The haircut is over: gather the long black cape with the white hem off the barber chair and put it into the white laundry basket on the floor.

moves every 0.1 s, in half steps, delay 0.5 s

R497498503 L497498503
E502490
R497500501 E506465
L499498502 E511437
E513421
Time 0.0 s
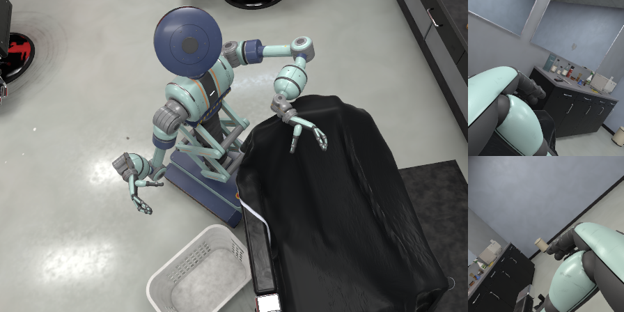C561 R387835389594517470471493405096t515488623i521606624m504606625r487607622e358905458 L538810422501539408403523509096t515512623i521394624m504394625r487393622e542804546

E512427
E508452
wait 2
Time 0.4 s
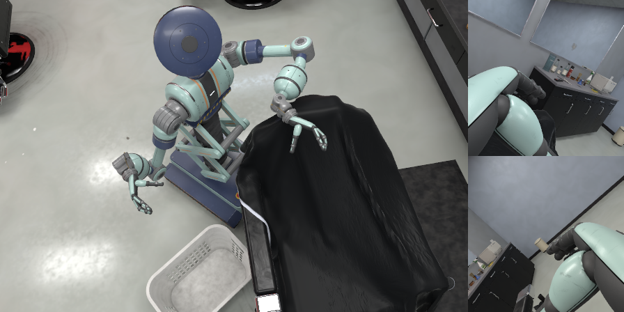C561 R388835389594517470471493405096t515488623i521606624m504606625r487607622e358905458 L538810422501539408403523509096t515512623i521394624m504394625r487393622e542804546

hold
hold
hold
hold
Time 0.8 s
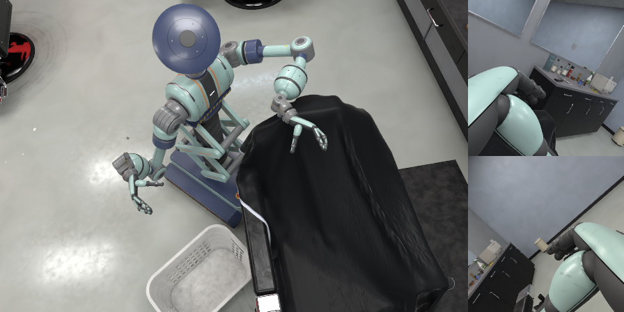C561 R387835389594517470471493405096t515488623i521606624m504606625r487607622e358905458 L539810422501539408403523509096t515512623i521394624m504394625r487393622e542804546

R497498503
R497492503e503492493 L497490501e500502491
R497480501e505480493 L497478503e500490491
R497468501e504468495 L497466503e501476492
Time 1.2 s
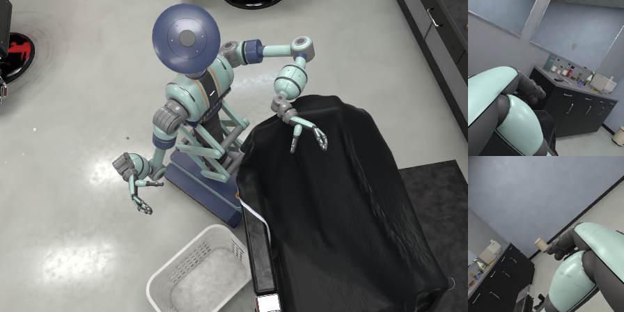C561 R388835389594517470471493405096t515488623i521606624m504606625r487607622e358905458 L539810422501539408403523509096t515512623i521394624m504394625r487393622e542804546

R497458503e501458492 L497456503e500468491
R497450503e496454485 L497448501e500466491
R497452501e499456488 L497454501e500468491
R497456501e503458493 L497458501e500468491
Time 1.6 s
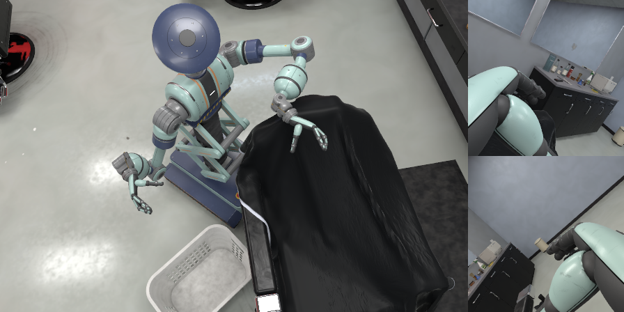C561 R388833389594517470471493405096t515488623i521606624m504606625r487607622e358903458 L538808422501539408403523509096t515512623i521394624m504394625r487393622e542802546

R497458503e504460495 L498458504e501468492
R497460503e504460495 L498458504e501470492
R497460503e504460495 L497460503e500470491
R496460500e504460495 L497460501e500470489
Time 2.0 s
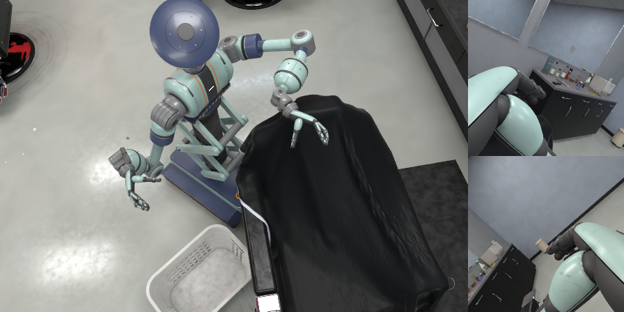C561 R388823389594517470471493405096t515488623i521606624m504606625r487607622e356894456 L538798422501539408403523509096t515512623i521394624m504394625r487393622e542793546

R496458500e505458493 L497456501e500468489
R497458501e505458493 L497456501e500468491
R497458503e505460493 L497458503e500468491
R497460503e505460493 L497460503e500470491
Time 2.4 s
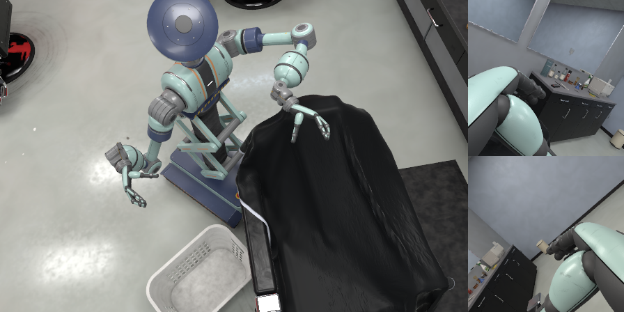C561 R388814390594517470471493405096t515488623i521606624m504606625r487607622e356885456 L539789422501539408403523509096t515512623i521394624m504394625r487393622e542783546

R497460503e504460495 L497460503e500470491
R497464503e509462500 L497462501e502472490
R497474501e515468505 L497472501e502478490
R497486501e513484501 L497486503e502492490
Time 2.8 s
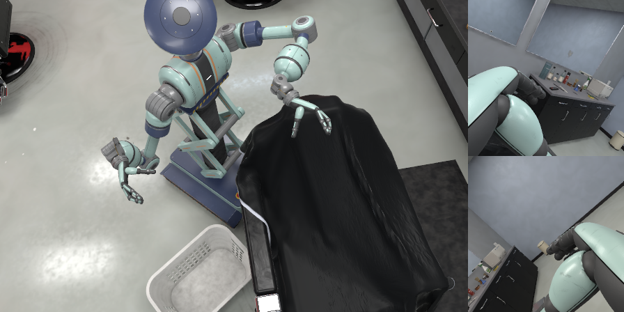C561 R388804389594517470471493405096t515488623i521606624m504606625r487607622e357875456 L538779422501539408403523509096t515512623i521394624m504394625r487393622e542774546

hold
hold
L497496501
R495498502
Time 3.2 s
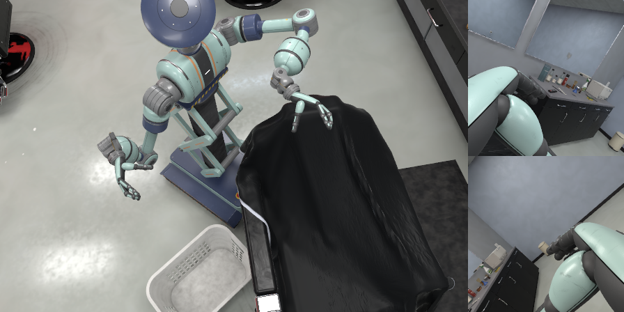C561 R388797390594517470471493405096t515488623i521606624m504606625r487607622e358867458 L538772422501539408403523509096t515512623i521394624m504394625r487393622e542766546

hold
R503500497498498504500 L504496506500498500500
R515504491497492507500 L514498513500496500500
R531506483496488514500 L526498520500494500500
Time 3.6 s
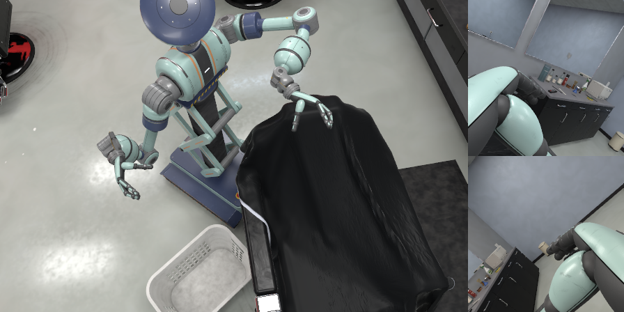C561 R388796389594517470471493405096t515488623i521606624m504606625r487607622e358867458 L539772422501539408403523509096t515512623i521394624m504394625r487393622e542765546

R543508477496484520500 L534498526500492500500
R557510470494482524500 L543498532500490500500
R572512466492480527500 L547498538500490500500
R585512465492478529500 L548498541500488500500
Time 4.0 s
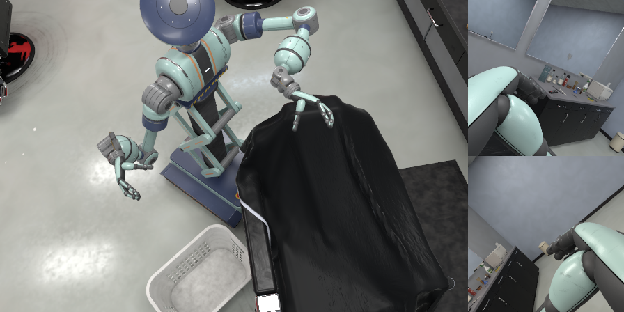C561 R389797389594519471472491404096t515488623i521606624m504606625r487607622e358866458 L540771423502539408403523508096t515512623i521394624m504394625r487393622e542765546

R593512467492478529500 L550498541500488500500
R597512477491480526500 L548498541500488500500
R604512491491480525500 L549498543500488500500e505506524
R604510506494480524500 L545498546500488500500
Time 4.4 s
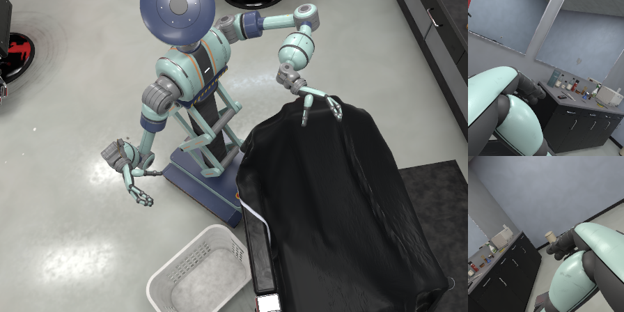C561 R403800382592535484489483402096t515488623i521606624m504606625r487607622e354862450 L550772430509539408403523500096t515512623i521394624m504394625r487393622e544767553

R604512517494482524500 L545496548500488500500
R601514524492482523500e517452427 L543498547500488500500
R600514531492482523500 L543498547500488500500
R598518541492480523500 L542498549500488500500
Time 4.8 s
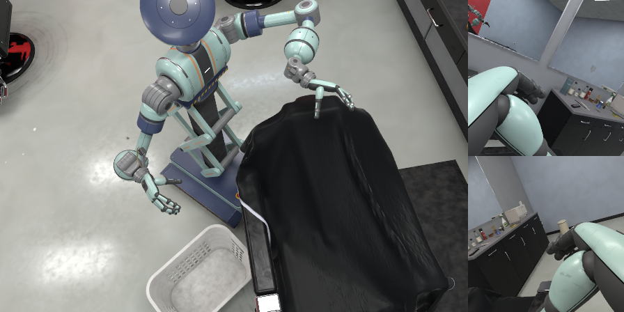C561 R425804377585553496510477403096t515488623i521606624m504606625r487607622e352855438 L562772438517539409403523491096t515512623i521394624m504394625r487393622e545767561

R592520549492480523500 L540498548500488500500
R585524555491478520500 L538498552500488500500
R579528559489474515500 L538496554500488500500
R573530558488468508500 L538496554500488500500e499504522
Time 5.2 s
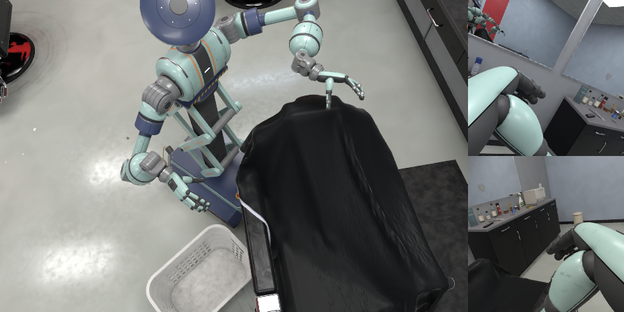C561 R445808381575566504527476407096t515488623i521606624m504606625r487607622e353847427 L571772448525539411404523484096t515512623i521394624m504394625r487393622e546768567

R570530555487466501500 L536498553500488500500
R573532543487466501500 L533498554500488500500
R578532527487466501500e581524490 L533498554500488500500
R584530517487464499500e588524493 L532498556500488500500
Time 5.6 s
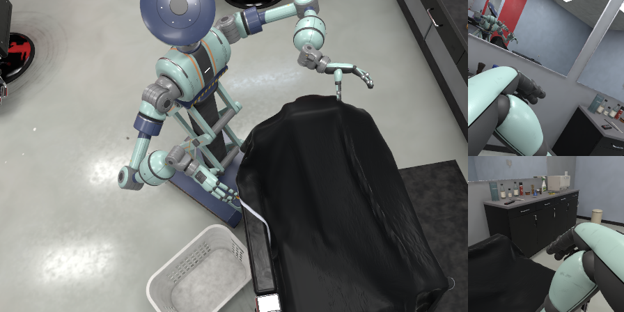C561 R468815394560579512549476416096t515488623i521606624m504606625r487607622e359834412 L582772460534539414406523474096t515512623i521394624m504394625r487393622e546770577

R587532516487464499500 L531498555500488500500
R587534516487466501500 L530498557500488500500
R584534517487466501500 L529498559500488500500
R583536519485464500500 L526498560500488500500
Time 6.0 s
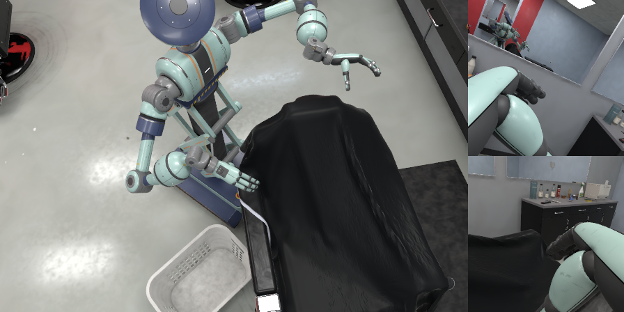C561 R485823403554583518569469435096t515488623i521606624m504606625r487607622e370836409 L591771472541539418409523465096t515512623i521394624m504394625r487393622e545771585

R583538519485464500500 L525498561500488500500
R583538521487466501500 L524498561500488500500
R580542522487466501500 L524498561500488500500e495504515
R579546524489472500500 L521498562500488500500e495500511
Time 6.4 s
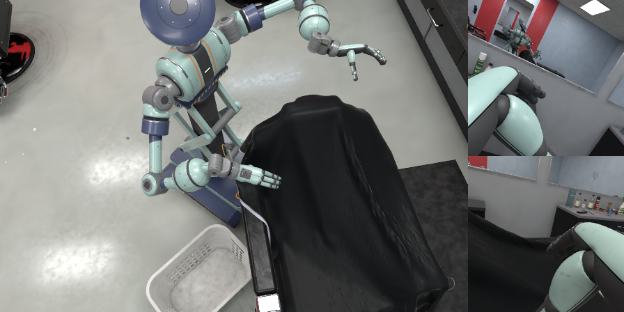C561 R504831406546585523584465459096t515488623i521606624m504606625r487607622e386839408 L599772484549539422413523457096t515512623i521394624m504394625r487393622e543773593

R579550528492478499500 L520496563500486500500
R571552531494488499500 L518498563500488500500
R561550529498496499500 L518498564501488498500
R549544528 L515498566500488500500
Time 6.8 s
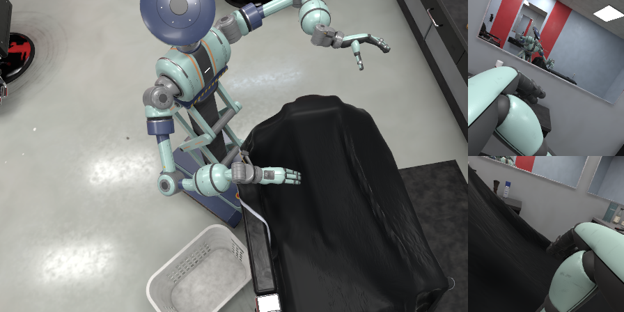C561 R522841410538589525592464487096t515488623i521606624m504606625r487607622e404839409 L605772497556539427417523449096t515512623i521394624m504394625r487393622e541775601

R534538526 L512498562500488500500
R525532522 L511498559500488500500
R517524521 L509498554500490500500
R510518517 L507498544500492500500
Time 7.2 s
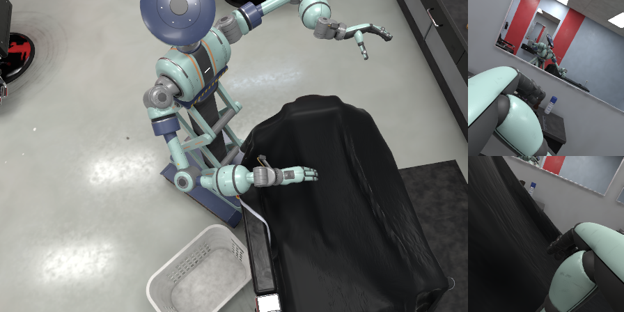C561 R538853417535590526593464499096t515488623i521606624m504606625r487607622e419840415 L610772511563539432422524441096t515512623i521394624m504394625r487393622e538777609

R505512513 L503498532500494500500
R500506509 L500498520500496500500
R498502505
hold
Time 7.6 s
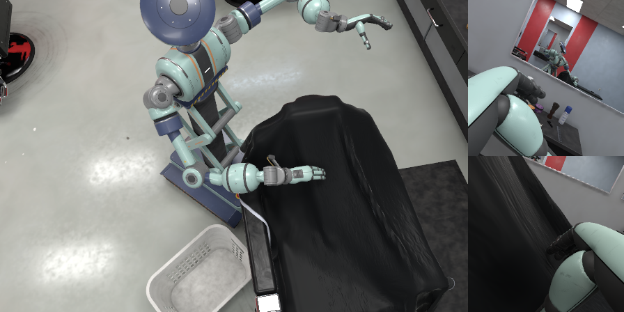C561 R545860421536590526593463499096t515488623i521606624m504606625r487607622e424842418 L614772523568539438427523436096t515512623i521394624m504394625r487393622e535779614

hold
hold
hold
R497496503 L496496505
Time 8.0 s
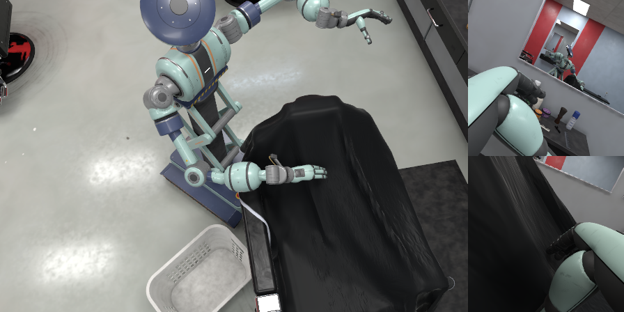C561 R547863423536590526593463499096t515488623i521606624m504606625r487607622e425844420 L615772529570539440430524433096t515512623i521394624m504394625r487393622e533780617

R494494504
hold
hold
hold
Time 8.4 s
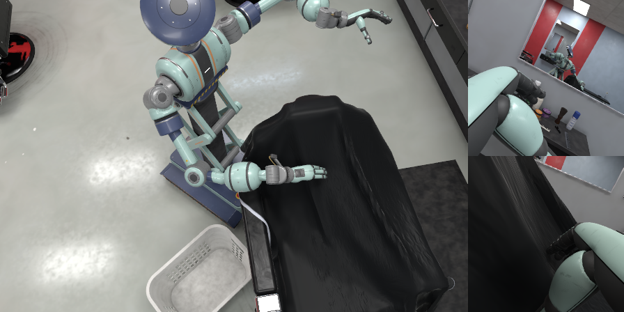C561 R547863423536590526593463499096t515488623i521606624m504606625r487607622e425844420 L615772529570539440430524433096t515512623i521394624m504394625r487393622e533780617

hold
hold
hold
hold
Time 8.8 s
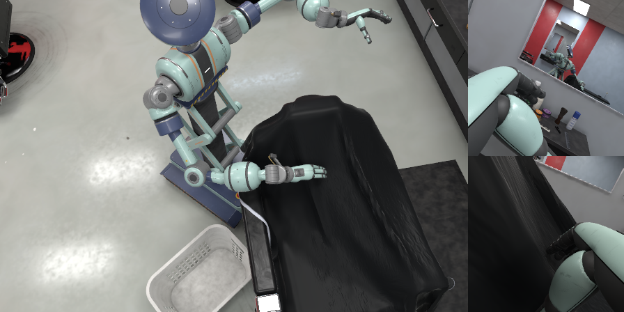C561 R546863423536590526593463499096t515488623i521606624m504606625r487607622e425844420 L615771529570539440430524433096t515512623i521394624m504394625r487393622e533780618

hold
hold
hold
hold
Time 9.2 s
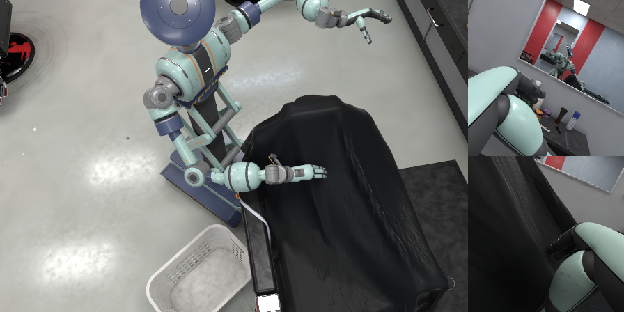C561 R546863423536590526593463499096t515488623i521606624m504606625r487607622e425844420 L615771529570539440430524433096t515512623i521394624m504394625r487393622e533780618

hold
hold
hold
Rt500501500i500499500m500499500r500499500
